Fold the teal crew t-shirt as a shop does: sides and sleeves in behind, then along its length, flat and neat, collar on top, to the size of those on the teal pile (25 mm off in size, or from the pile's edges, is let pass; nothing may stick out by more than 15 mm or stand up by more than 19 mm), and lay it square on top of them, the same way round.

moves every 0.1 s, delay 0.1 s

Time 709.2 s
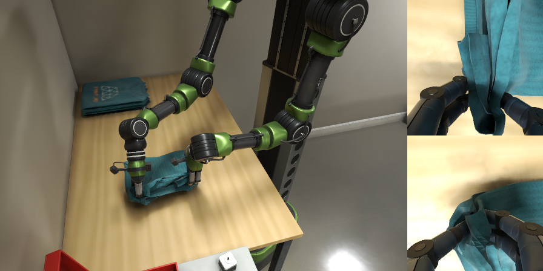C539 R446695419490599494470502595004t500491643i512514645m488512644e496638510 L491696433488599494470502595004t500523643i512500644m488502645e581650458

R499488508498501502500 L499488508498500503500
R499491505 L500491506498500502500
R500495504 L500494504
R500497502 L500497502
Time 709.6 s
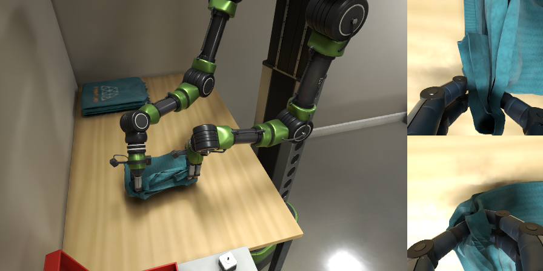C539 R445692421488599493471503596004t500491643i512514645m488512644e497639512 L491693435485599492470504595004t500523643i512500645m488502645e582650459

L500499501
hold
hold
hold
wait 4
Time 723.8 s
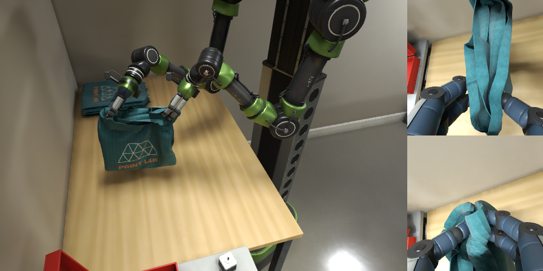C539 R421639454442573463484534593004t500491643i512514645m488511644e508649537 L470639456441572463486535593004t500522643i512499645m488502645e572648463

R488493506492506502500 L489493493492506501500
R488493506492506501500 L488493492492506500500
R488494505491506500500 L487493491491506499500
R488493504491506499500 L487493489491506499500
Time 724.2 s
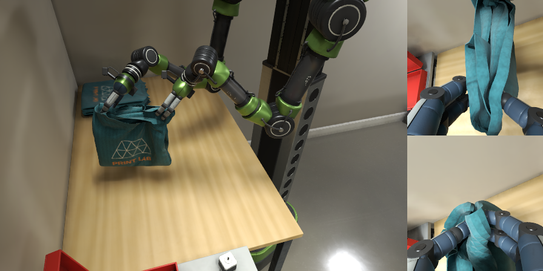C539 R416637456439569461490543590004t500491643i512514645m488511644e509649539 L465637453438568461492544589004t500522643i512499645m488502645e567647462

R488494504491506499500 L486493488491506499500
R487493505491506500500 L486494487491506499500
R488494505491506500500 L485494487491506499500
R488494504491506500500 L485494487491507499500
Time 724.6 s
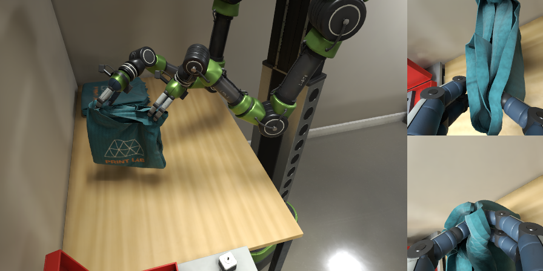C539 R411635457437565458497552585004t500492643i512514645m488511644e509649539 L459635448437565458500554584004t500522643i512499645m488502645e561645461

R488495504491506499500 L484494486491507499500
R488495503491506499500 L484495486491506499500
R489496503491506499500 L484495486491506499500
R490496503492506500500 L484496486490506499500
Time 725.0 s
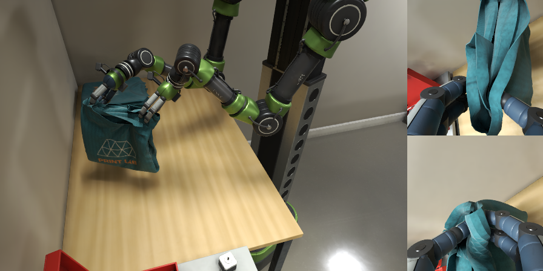C539 R407634459435561456504561579004t500492643i512514645m488511644e508649540 L453634443434561456507563578004t500522643i512499645m488502645e555643460

R490497504492506500500 L484497487490506499500
R491497503492506499500 L485497487491506498500
R491497503491505498500 L485497488491506498500
R492497503491505497500 L485498489492506497500
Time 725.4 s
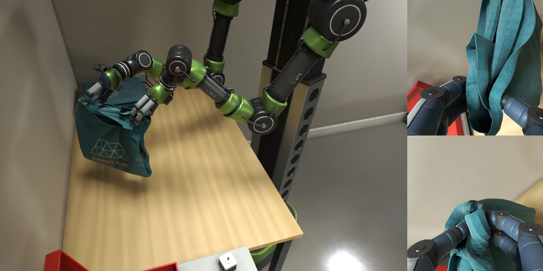C539 R403633459432558455509567573004t500492643i512514645m488511644e508649540 L447633439432558455513570570003t500522643i512499645m488502645e552641459

R492498503492505497500 L484498489492505496500
R493498503492505496500 L484498489492505495500
R493498503492504496500 L484497489491505495500
R493498503492504496500 L485498489491505496500
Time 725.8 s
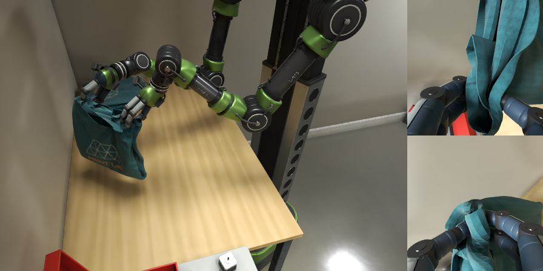C539 R400632460432557453516574565004t500492643i512514645m488512644e508649540 L441633435432557453521576562003t500521643i512500645m488502645e546638458

R494498502492504496500 L485498490492505496500
R494498502492505496500 L484498490492505495500
R495498503492505496500 L484498490492505495500
R495498503492505496500 L484498490491505495500
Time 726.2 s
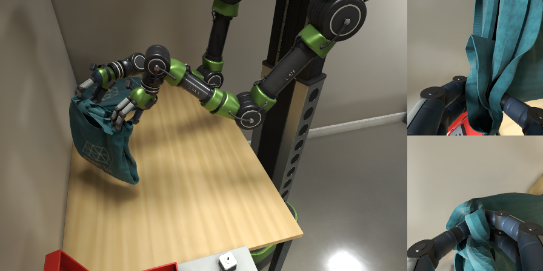C539 R397632461433556451524579557004t500492643i512514645m488512644e507649540 L435632431433556452529580552003t500521643i512500645m488502645e540635457

R495498502492504496500 L485499490492504496500
R496499502493504496500 L485498491492504496500
R496499502493504496500 L487499492493504496500
R498499502494503497500 L489498493494504496500
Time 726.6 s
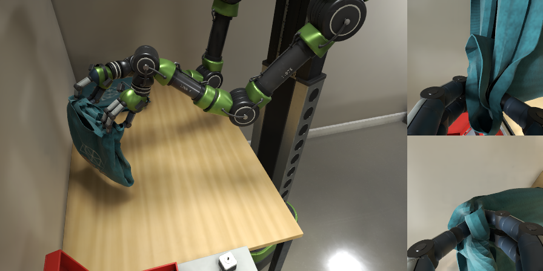C539 R394632462433555449531582547004t500492643i512514645m488512644e506649540 L428632427433555450537583541003t500521643i512500645m488502645e534630457

R498498501495503497500 L491499494495503497500
L494498496496502498500
L497499498
R501499500499501500500
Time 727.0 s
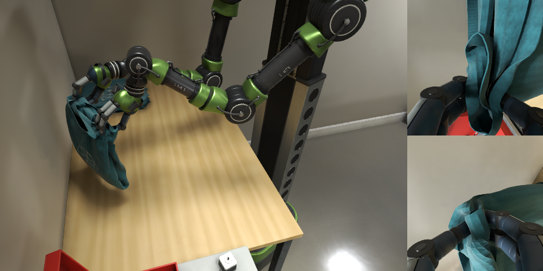C539 R394632462434554449535583543004t500492643i512514645m488512645e506649539 L425632425433554449541584536003t500521643i512500645m488502645e531627457

L501499499
hold
hold
hold
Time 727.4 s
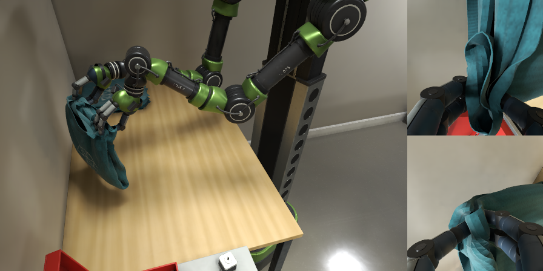C539 R393632462433554449535584542004t500492643i512514645m488512645e506649539 L425632425433554449541584536003t500521643i512500645m488502645e531627456

hold
R503498499 L503499499
hold
hold
hold
